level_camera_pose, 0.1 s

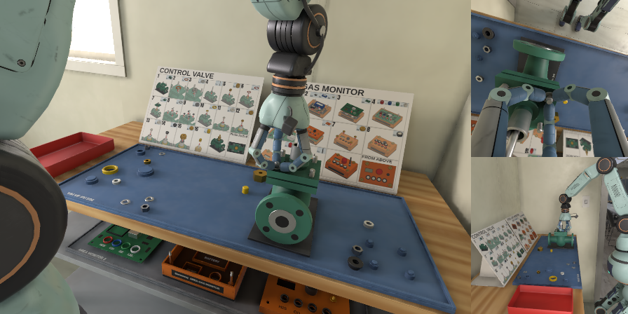R 98 231 475, -1 100 0, -82 0 57, 14, tips 0 -16 133, 13 7 133, -14 7 133. Base. Camera 1238, 3 41 91, 100 -6 0
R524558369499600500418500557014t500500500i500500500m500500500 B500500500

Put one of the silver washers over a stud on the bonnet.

R524558369499600500418500557000t500502499i498499499m503499498
